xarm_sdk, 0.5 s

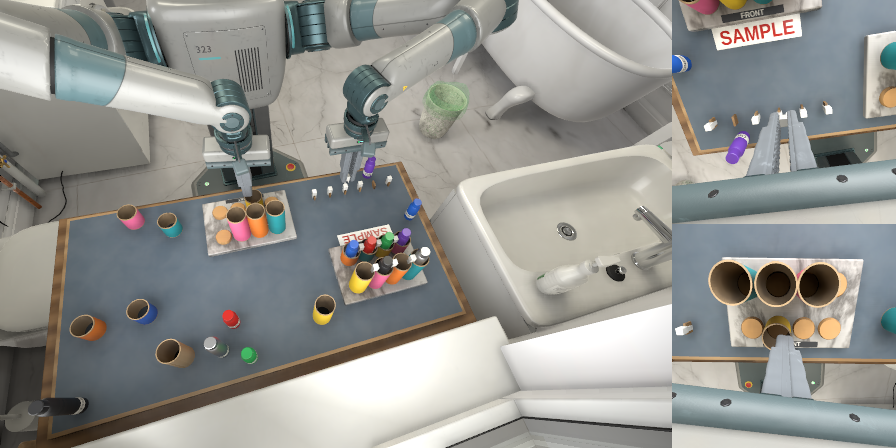R 431 -38 105, 0 0 -100, -18 -98 0, 0. L 464 211 122, 0 0 -100, -5 -100 0, 11. Base. Camera 901 -46 778, -42 24 -88, 32 94 11
right.set_servo_cartesian([431.3, -38.1, 104.6, -179.9, 0.3, -10.3])
right.set_gripper_position(0)
left.set_servo_cartesian([464.0, 211.3, 122.4, -179.8, 0.2, -2.9])
left.set_gripper_position(72)
base.move(0.0, 0.0, 0.0)

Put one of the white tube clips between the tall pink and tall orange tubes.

right.set_servo_cartesian([415.7, -149.9, 123.8, -180.0, 0.3, -10.3])
left.set_servo_cartesian([484.5, 74.9, 160.8, -180.2, 0.0, -2.9])
left.set_gripper_position(0)
base.move(0.0, 0.1, 0.0)
